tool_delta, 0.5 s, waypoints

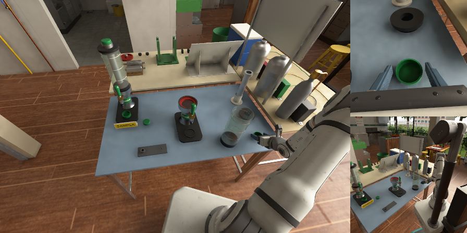R 513 757 493, -7 64 76, 100 0 9, 69. Base. Camera 1544, 0 76 65, 100 0 0

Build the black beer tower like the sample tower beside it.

R501501500500500500476 B500500500
